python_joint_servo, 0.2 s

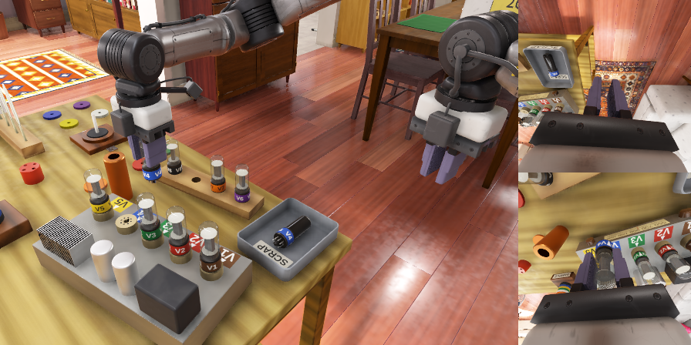R joints 44 49 -39 77 60 -95 9, 559 -456 164, 0 0 -100, -7 100 0, 27. L joints 67 12 -85 117 69 -99 93, 342 -42 222, 0 0 -100, 16 99 0, 14. Torso joints 438. Base. Camera 850 70 519, -61 -55 -57, -68 73 2
right.servo_j([0.763, 0.861, -0.681, 1.345, 1.047, -1.655, 0.162])
right.gripper.move(0.027)
left.servo_j([1.164, 0.205, -1.492, 2.042, 1.210, -1.737, 1.629])
left.gripper.move(0.014)
torso.move(0.438)
base.move(0.000, 0.000, 0.000)

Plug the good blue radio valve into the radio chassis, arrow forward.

right.servo_j([0.907, 0.775, -0.770, 1.189, 1.032, -1.652, -0.296])
right.gripper.move(0.017)
